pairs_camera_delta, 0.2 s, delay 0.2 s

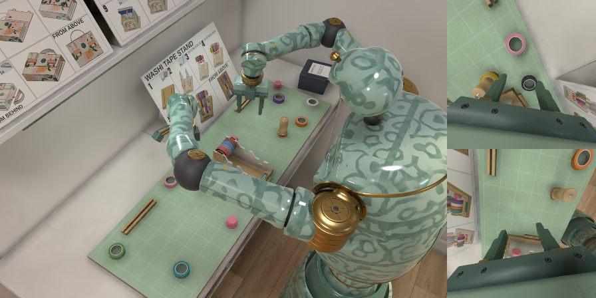R 89 -134 1357, -1 69 73, 99 12 -10, 60. L -119 26 1290, 0 69 72, -27 -70 67, 60. Base. Camera 1048, 0 -68 -73

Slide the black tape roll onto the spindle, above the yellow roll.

R: position x=+7 y=-3 z=+13 rotation rx=+0.1 ry=+0.3 rz=-0.3 | L: position x=+21 y=-13 z=+41 rotation rx=+0.3 ry=+0.0 rz=+0.1 | base forward=+0 left=+0 turn_left=+0.0
